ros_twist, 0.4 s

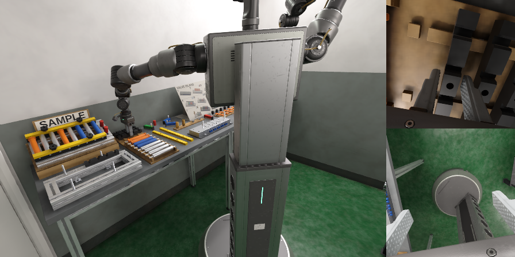R 316 -283 423, 0 0 -100, -62 -78 0, 110. L 440 672 34, 0 0 -100, 76 65 0, 30. Base. Camera -780 267 525, 93 -2 -38, -5 -100 -7

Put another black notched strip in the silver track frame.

right_twist: {linear: {x: 0.000, y: 0.000, z: 0.000}, angular: {x: 0.00, y: 0.00, z: 0.00}}
right_gripper: {position: 0.110}
left_twist: {linear: {x: 0.001, y: 0.000, z: -0.002}, angular: {x: 0.00, y: 0.00, z: 0.00}}
left_gripper: {position: 0.015}
cmd_vel: {linear: {x: 0.000, y: 0.000}, angular: {z: 0.000}}
